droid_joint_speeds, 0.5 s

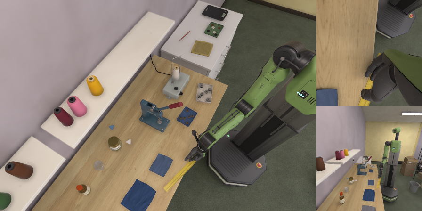R joints 16 -1 74 -74 -170, 564 -179 925, 79 -9 -61, -59 15 -79, 29, tips 15 25 124, 24 69 125, 6 69 126, -10 40 67. Torso joints 933. Camera 881 -30 2124, -29 -40 -87, -78 62 -2

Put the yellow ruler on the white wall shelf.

[-0.47, -0.18, 0.23, 0.86, -0.01, 0.69, 0.000, 0.000, 0.000, 0.000, 0.000, 0.000, 0.000, 0.000, 0.000, 0.000, 0.000, 0.000, 0.000]
